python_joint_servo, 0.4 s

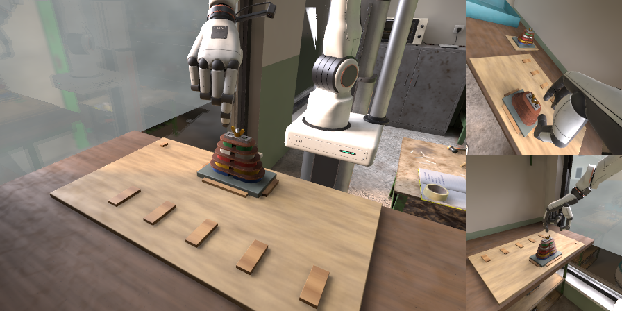R joints 30 -2 115 22 61 -92, 529 -135 171, -1 0 -100, 90 43 -1, 29, tips 24 37 154, 21 114 178, 9 62 105, -14 57 94, -30 56 84. Torso joints 459. Base. Camera 1054 184 380, -77 -44 -47, -51 86 1
arm.servo_j([0.532, -0.042, 2.004, 0.385, 1.073, -1.613])
arm.gripper.move(0.029)
arm.move_thumb(0.024, 0.037, 0.154)
arm.move_index(0.021, 0.114, 0.178)
arm.move_middle(0.009, 0.062, 0.105)
arm.move_ring(-0.014, 0.057, 0.094)
arm.move_little(-0.030, 0.056, 0.084)
torso.move(0.459)
base.move(0.000, 0.000, 0.000)

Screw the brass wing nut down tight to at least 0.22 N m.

arm.servo_j([0.394, -0.167, 2.130, 0.242, 0.728, -0.889])
arm.gripper.move(0.018)
arm.move_thumb(0.024, 0.041, 0.154)
arm.move_index(0.024, 0.096, 0.156)
arm.move_middle(0.009, 0.062, 0.106)
arm.move_ring(-0.015, 0.057, 0.094)
arm.move_little(-0.030, 0.056, 0.085)
